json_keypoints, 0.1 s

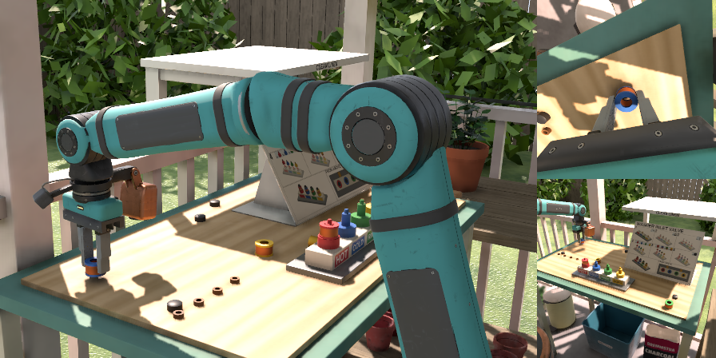R 716 301 44, -1 0 -100, 94 33 -1, 35. Base. Camera -384 609 517, 83 -49 -27, -51 -86 2
{"arm": {"points": [717.3, 301.2, 163.8, 690.2, 291.8, 44.1, 742.1, 310.2, 43.5]}, "base": [0.0, 0.0, 0.000]}

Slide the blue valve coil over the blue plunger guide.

{"arm": {"points": [711.5, 278.7, 206.2, 686.3, 270.0, 86.4, 734.7, 287.2, 86.0]}, "base": [0.0, 0.1, 0.000]}
